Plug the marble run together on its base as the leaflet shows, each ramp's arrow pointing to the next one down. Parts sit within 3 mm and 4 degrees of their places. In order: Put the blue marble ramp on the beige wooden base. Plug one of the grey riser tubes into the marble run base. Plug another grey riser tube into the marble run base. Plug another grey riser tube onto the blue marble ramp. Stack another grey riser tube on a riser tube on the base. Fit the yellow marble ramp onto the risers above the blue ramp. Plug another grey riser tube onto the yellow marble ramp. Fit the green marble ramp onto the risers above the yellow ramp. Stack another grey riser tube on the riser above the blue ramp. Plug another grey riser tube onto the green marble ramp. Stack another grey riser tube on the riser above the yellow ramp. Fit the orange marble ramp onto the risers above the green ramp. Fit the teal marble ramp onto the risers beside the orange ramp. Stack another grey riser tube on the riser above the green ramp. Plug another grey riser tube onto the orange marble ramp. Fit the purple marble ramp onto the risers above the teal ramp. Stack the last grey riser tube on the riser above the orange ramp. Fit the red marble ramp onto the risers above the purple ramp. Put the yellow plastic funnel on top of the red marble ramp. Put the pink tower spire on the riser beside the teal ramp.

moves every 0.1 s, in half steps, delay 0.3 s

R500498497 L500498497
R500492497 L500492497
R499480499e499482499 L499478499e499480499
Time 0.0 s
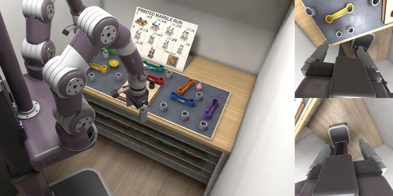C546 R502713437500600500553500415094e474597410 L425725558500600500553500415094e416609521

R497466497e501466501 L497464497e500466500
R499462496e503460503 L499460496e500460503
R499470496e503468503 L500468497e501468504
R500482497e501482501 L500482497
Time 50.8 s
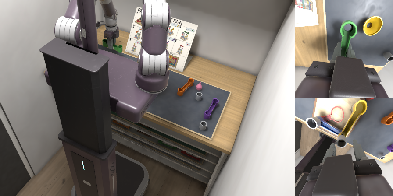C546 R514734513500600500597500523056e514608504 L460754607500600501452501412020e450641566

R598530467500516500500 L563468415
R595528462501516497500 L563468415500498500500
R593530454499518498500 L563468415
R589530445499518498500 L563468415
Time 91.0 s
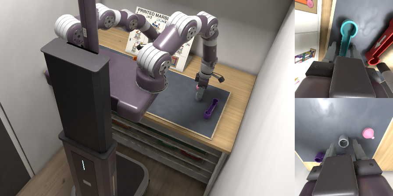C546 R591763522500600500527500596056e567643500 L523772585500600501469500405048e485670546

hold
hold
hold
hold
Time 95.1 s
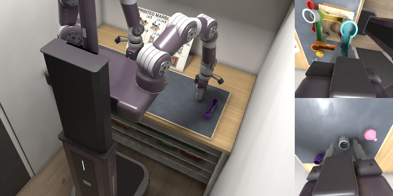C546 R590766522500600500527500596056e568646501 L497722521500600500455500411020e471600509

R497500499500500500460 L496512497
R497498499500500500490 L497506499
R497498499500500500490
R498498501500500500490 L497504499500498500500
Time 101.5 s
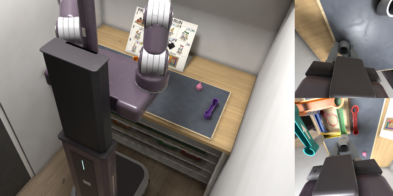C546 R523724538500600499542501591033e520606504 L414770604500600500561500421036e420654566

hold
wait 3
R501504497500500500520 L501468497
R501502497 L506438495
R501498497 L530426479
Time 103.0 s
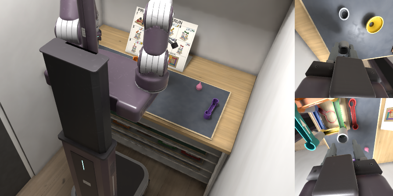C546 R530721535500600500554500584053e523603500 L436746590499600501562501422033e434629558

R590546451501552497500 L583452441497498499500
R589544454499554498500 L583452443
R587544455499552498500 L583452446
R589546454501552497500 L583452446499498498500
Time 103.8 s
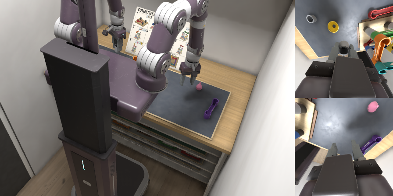C546 R567741516499600501597501524048e552618497 L471727568499600501564501423033e456608539

R587544455499552498500 L574458450
R583542457498550496500 L557468461499498498500
R577540462500546496500 L537478475
R551538473501538497500 L518486487
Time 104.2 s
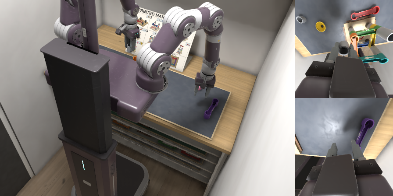C546 R589752505499600500598502480048e567628491 L491716555500600501565501424033e463602527

R524532486499526498500
R508518494499514498500
hold
hold
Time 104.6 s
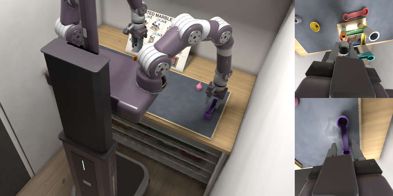C546 R603761498499600501587501450048e577639484 L499712550500600501565501424033e466599522

hold
hold
hold
R498498501
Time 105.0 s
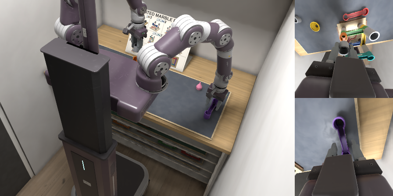C546 R604763498500600500585501447048e578642484 L498712550500600500566500424033e466599522

hold
hold
hold
hold
R497498499
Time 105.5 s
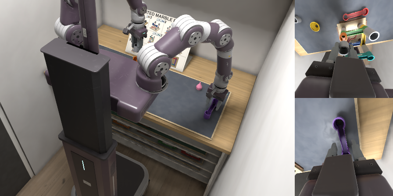C546 R604763498500600500585501447048e578642484 L499712550500600500566500424033e466599522

R496498500 L494500501
R494496501
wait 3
R498510501 L497520499
R498522501499498498500 L496542500
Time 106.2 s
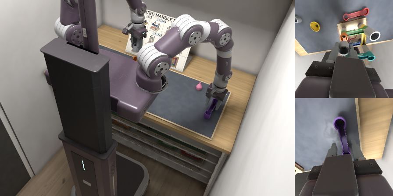C546 R604763498500600500585500447048e578642484 L498712551500600500566500424033e466599523

R498530501 L498546501
R496530500 L498542501
R497524499 L497532499
R497516499502500499460 L496520497
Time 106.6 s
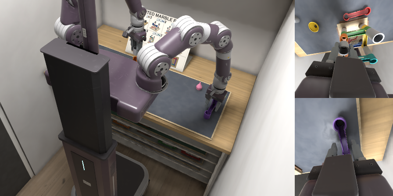C546 R604766498500600500585500448048e578644485 L498718551500600500566500424033e468602525

R497506499502500499460 L496514497
R497500499500500500460 L497512499
R497498499500500500490 L497506499
R497498499500500500490 L497504499
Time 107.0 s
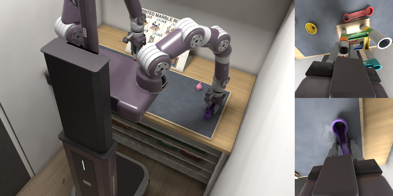C546 R604772498500600500585500448027e579650485 L498725551500600500566500424033e471607527

R497498499500500500490
hold
hold
hold
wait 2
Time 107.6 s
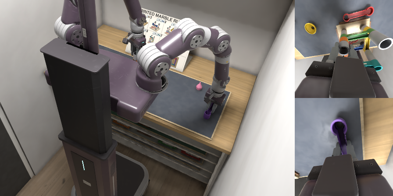C546 R603772498500600500585500448020e579650485 L498726551500600500566500424033e472608527

hold
R498470501 L497504499500500500520
R496442500500498500500 L497502499
R480432505500482500500 L496500500
R463434511500462500500 L496490500500500500503
R447444515498446501500 L497466499
R439456517498438501500 L493444504
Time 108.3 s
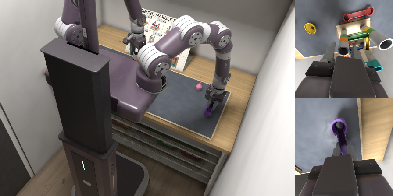C546 R603766498500600501585500448020e578644485 L498726551500600500565500424053e472608528

R437460518500436500500 L473444527
R438460519501436502500 L451458553
R438460519501436502500 L436480569
R438460519500434500500 L430500579
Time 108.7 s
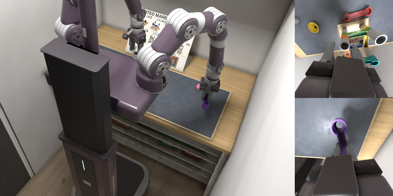C546 R592753502501600500599499489020e571631488 L497718552500600500565500424056e469604526

R438460519498434501500 L430518579
R438460519499436503500 L432530574
R438460519501434502500 L434546570
R437460518501434502500 L441560565
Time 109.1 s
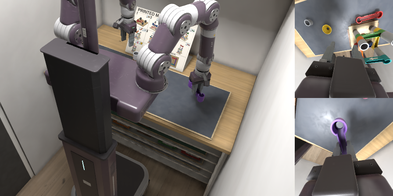C546 R578744507501600500593499538020e562622491 L483715568500600500565500424056e460601532

R437460518501434502500 L445570561
R438460519501434502500 L446574558
R438460519498434501500 L448576557
R438460519500434500500 L450576556
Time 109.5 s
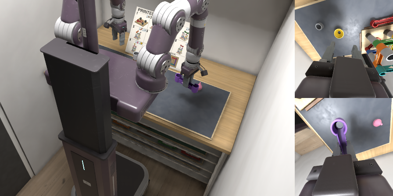C546 R565736511501600500563499577020e552613494 L470727583500600499565499424056e455610545

R440460519501436502500 L449576554
R440460519499436503500 L449576554
R440462519499436503500 L452572553
R439462517501434502500 L457566548
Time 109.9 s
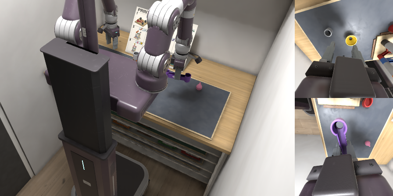C546 R552727515501600500518499598020e540605494 L459743596500600499565499424056e450626557

R440460519501434502500 L471554532
R439460517499434503500 L485540514
R439460517499436503500 L495520503
R441460516501436502500 L500504500502500499500
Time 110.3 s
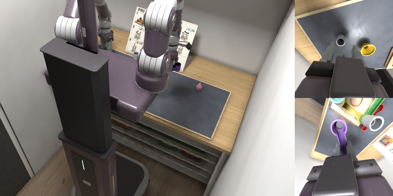C546 R540720519501600500475500597020e530599492 L450757606500600499565499424056e443644565

R444462517501438502500 L499500498
R448466517499444503500
R460472513499456503500
R472482507501470502500
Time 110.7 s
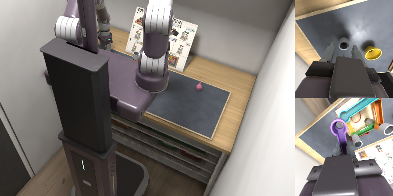C546 R525711524501600500428501569020e521593489 L448763608500600500565500424056e442650566

R486490503501484502500
hold
hold
hold
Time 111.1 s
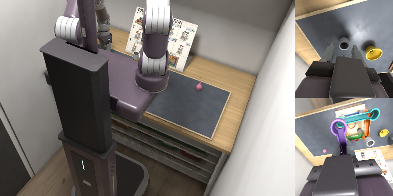C546 R517706527501600500412500547020e516591487 L448763608500600500565500424056e442650566

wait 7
R503500496 L503496496
L505496497
hold
L501498497
R501498497
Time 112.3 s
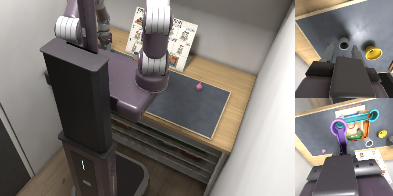C546 R517706527500600500411500545020e516591487 L448763608500600500565500424056e442650566

R501502497
R501520497 L499506498
R501538497 L499516498
R502542499 L499524498
R502540499 L499526498
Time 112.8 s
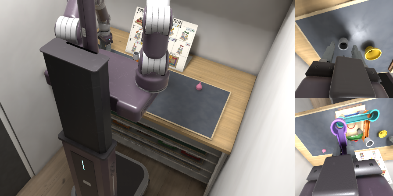C546 R517706527500600500411500545020e516591487 L448763608500600500565500424056e442650566

R501530497502502499500 L501520497
R500520496 L501512497502500499460
R500514496 L501504497502500499460
R501512497 L499498498500500500460
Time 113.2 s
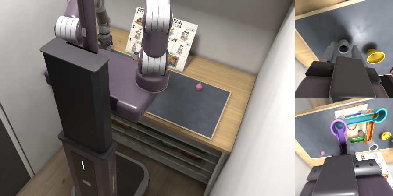C546 R517715527500600500411500545020e516597494 L448768608500600499565500424056e442655567

L501496497501500502490
R501504497 L502498499501500502490
L502498499500500500490
hold
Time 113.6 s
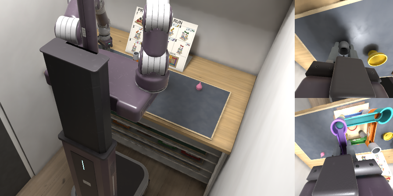C546 R517719527501600501411500545020e516599496 L448770608500600500565500424033e442657567

hold
hold
R501502497500500500521 L501468497
L504440494
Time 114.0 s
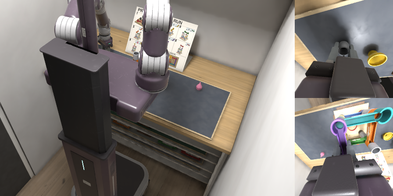C546 R517719527500600501411500545020e516599496 L448770608500600500565500424033e442657567

R502500495 L517424476
R500490496 L534420456
R500464496 L549424440
R505440497500502500500 L555432435
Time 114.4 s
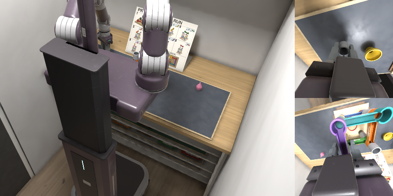C546 R517720527500600500411500545041e516599496 L449762607500600501565500424033e442650566

R527436509500518500500 L556436432
R548448521500536500500 L558436431
R569480531500552500500 L558436431
R577516533500562500500 L557438434
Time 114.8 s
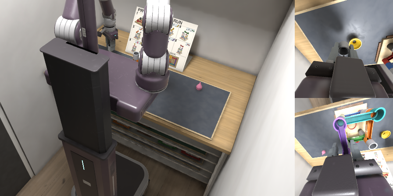C546 R518711527500600501412500547041e516595491 L459746595500600501566501424033e449632559

R574548533499568498500 L558438433
R565568528499568498500 L556438432
R559578524501568497500 L555438430
R556580524501568497500 L555436430e516454438
